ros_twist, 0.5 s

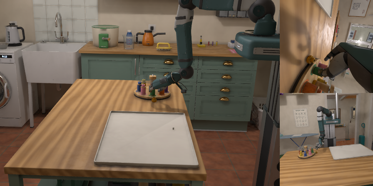R 530 -215 929, 32 -71 -63, 91 40 1, 21, tips 15 21 124, 15 70 126, 6 44 74. Base. Camera 399 1516 1469, 12 -94 -31, -99 -13 2

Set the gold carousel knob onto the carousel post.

twist: {linear: {x: 0.000, y: 0.001, z: -0.013}, angular: {x: -0.03, y: 0.00, z: 0.02}}
gripper: {position: 0.019}
thumb: {thumb_x: 0.000, thumb_y: -0.005, thumb_z: 0.002}
index: {index_x: 0.000, index_y: 0.011, index_z: 0.002}
middle: {middle_x: 0.000, middle_y: -0.002, middle_z: 0.002}
cmd_vel: {linear: {x: 0.000, y: 0.000}, angular: {z: 0.000}}
